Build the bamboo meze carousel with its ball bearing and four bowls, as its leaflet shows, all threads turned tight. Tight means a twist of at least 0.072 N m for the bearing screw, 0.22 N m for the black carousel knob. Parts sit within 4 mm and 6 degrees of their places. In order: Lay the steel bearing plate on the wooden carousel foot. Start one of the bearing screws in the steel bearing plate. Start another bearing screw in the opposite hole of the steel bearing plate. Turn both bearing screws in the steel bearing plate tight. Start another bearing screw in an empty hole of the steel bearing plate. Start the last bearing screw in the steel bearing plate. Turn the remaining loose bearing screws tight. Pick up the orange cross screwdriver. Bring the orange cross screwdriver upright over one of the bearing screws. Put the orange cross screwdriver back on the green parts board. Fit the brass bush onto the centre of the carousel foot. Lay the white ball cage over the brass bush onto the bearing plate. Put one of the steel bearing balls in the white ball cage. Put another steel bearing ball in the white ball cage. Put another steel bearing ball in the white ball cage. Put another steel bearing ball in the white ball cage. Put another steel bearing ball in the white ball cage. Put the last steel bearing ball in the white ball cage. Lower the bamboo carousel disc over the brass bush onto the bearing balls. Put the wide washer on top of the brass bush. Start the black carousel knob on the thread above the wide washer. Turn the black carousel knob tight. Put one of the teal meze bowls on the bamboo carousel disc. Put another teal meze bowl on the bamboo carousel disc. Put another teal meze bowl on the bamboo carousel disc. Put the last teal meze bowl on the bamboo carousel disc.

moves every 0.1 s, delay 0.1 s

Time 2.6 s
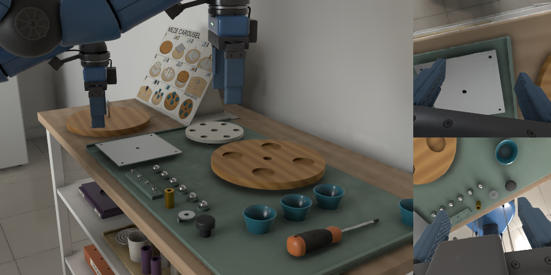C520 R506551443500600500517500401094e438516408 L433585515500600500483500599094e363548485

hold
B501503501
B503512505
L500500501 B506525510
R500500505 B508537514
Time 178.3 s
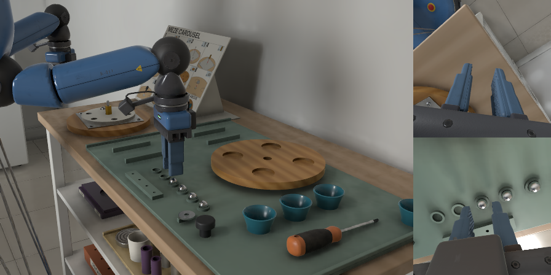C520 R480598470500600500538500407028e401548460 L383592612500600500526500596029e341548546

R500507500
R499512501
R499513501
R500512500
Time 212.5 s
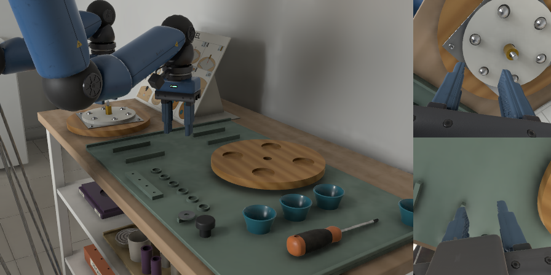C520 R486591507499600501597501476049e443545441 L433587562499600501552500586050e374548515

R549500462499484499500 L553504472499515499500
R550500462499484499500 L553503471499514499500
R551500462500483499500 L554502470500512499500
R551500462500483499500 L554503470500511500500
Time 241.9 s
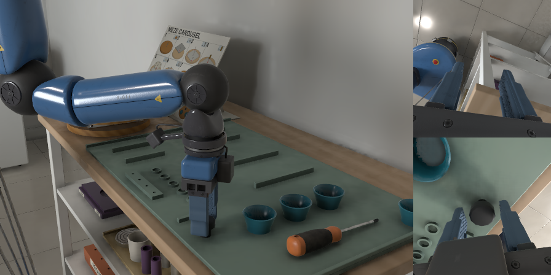C520 R497601422500600500475500403047e421548446 L348590623500600500574500568049e340545544

R500500500
R499500500500500500464
hold
hold
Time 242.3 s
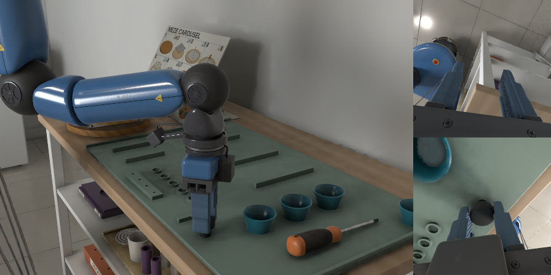C520 R497601422500600500475500403032e421548446 L348590623500600500574500568049e340545544

hold
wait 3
R500489500
R500478503500497500500
R496476519500484500500
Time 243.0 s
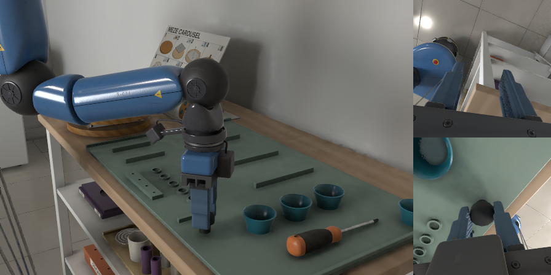C520 R496595423500600500480500402032e421548446 L348590622500600500574500568049e340545544

R491481537500470500500
R488488550500460500500
R486493556500454500500
R485496556500452501500
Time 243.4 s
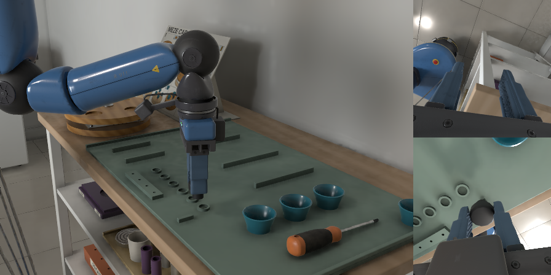C520 R491590446500600499542499409032e413548448 L348590623500600500574500568049e340545544

R485497554501452501500
R484497553501451501500
R483497553501451500500
R482496552501452500500
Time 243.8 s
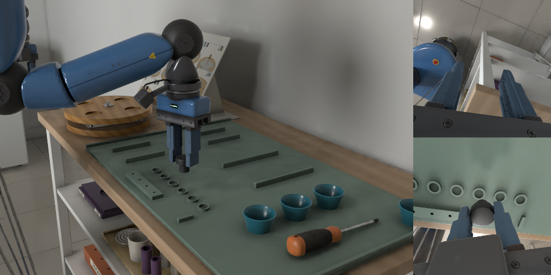C520 R484588466500600499589499454032e409548445 L348590623500600500574500568049e340545544

R481496552501451501500
R480497552501451501500
R480497552501451501500
R479496552501452501500
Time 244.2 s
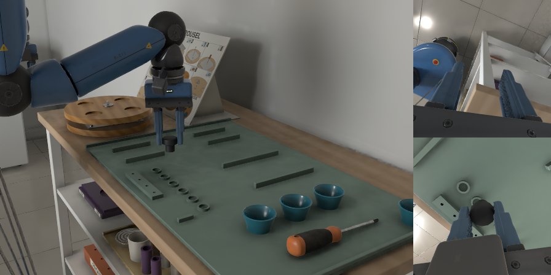C520 R475587489500600499596500527032e412548444 L348590623500600500574500568049e340545544

R477496552501452500500
R476496553501451500500
R474496554501451501500
R473496554500452501500
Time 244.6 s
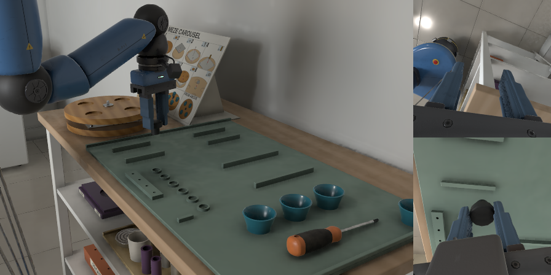C520 R465585512500600500552500586032e419548450 L348590623500600500574500568049e340545544

R472496554500453501500
R471496554501455501500
R470495553501456501500
R469495552501457500500
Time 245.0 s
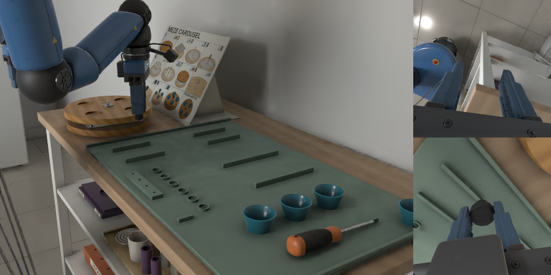C520 R452583536500600499484501599032e424546465 L348590623500600500574500568049e340545544

R467496552501458500500
R466496551501459501500
R466495550501460501500
R466495550500461500500
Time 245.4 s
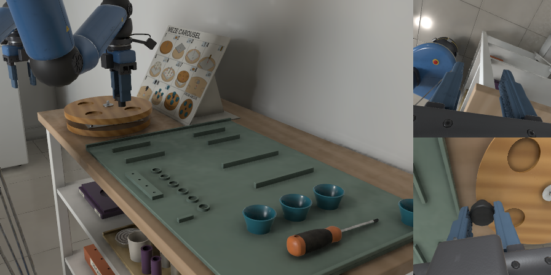C520 R437582558500600500429500570032e423541482 L348590623500600500574500568049e340545544

R467496547500463500500
R474501535501472501500
R483506522501483501500
R492505510501492500500
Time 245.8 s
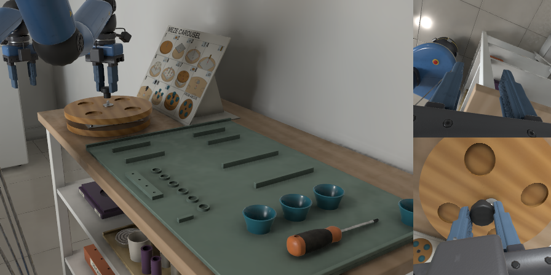C520 R425582574500600499406500534032e420535495 L348590623500600500574500568049e340545544

hold
hold
hold
R502501506
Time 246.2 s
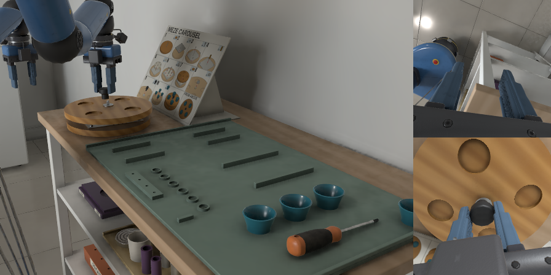C520 R425583574500600500405500532032e420535495 L348590622500600500574500568049e340545544

R504502511
R503503508
R501506502
R500507499
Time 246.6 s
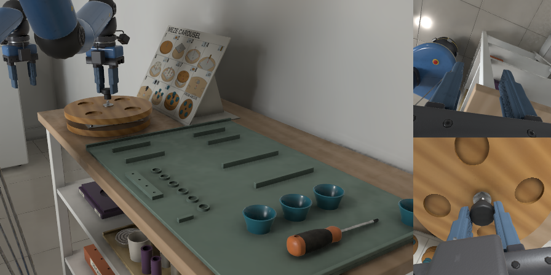C520 R426585578500600500405500532032e420533498 L348590623500600500574500568049e340545544

R500506499
R500504499
hold
hold
